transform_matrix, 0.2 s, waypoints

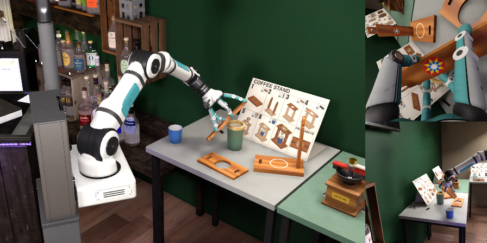R 709 338 190, 60 -44 -67, 11 87 -48, 57, tips 0 -36 146, 97 -32 142, 22 32 146, -18 29 146, -91 -32 144. Base. Camera -139 -1460 1110, 30 85 -43, 95 -32 1
matrix: -0.793 0.112 0.599 0.709 -0.211 0.872 -0.442 0.338 -0.572 -0.476 -0.668 0.190; gripper: 0.057; thumb: 0.000 -0.036 0.146; index: 0.097 -0.032 0.142; middle: 0.022 0.032 0.146; ring: -0.018 0.029 0.146; little: -0.091 -0.032 0.144
base: 0.000 0.000 0.000

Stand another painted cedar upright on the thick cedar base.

matrix: -0.658 0.251 0.710 0.744 -0.181 0.863 -0.472 0.300 -0.731 -0.439 -0.522 0.203; gripper: 0.042; thumb: 0.000 -0.016 0.138; index: 0.100 -0.032 0.140; middle: 0.022 0.020 0.143; ring: -0.020 0.007 0.139; little: -0.090 -0.029 0.145
